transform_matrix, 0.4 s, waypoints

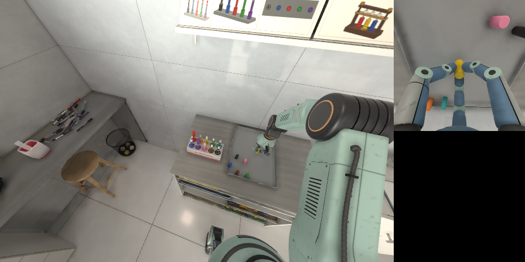R 540 -9 72, 1 0 -100, 47 88 0, 12, tips 0 -14 146, 12 6 146, -12 7 147. Base. Camera 42 232 787, 58 19 -79, 31 -95 0
matrix: -0.884 0.467 0.014 0.540 0.467 0.884 -0.002 -0.009 -0.013 0.005 -1.000 0.072; gripper: 0.012; thumb: 0.000 -0.014 0.146; index: 0.012 0.006 0.146; middle: -0.012 0.007 0.147
base: 0.000 0.000 0.000

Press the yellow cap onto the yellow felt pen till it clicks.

matrix: -0.962 0.272 0.033 0.524 0.273 0.962 0.019 0.106 -0.026 0.028 -0.999 0.156; gripper: 0.000; thumb: 0.000 -0.002 0.140; index: -0.004 -0.002 0.137; middle: 0.003 -0.002 0.137
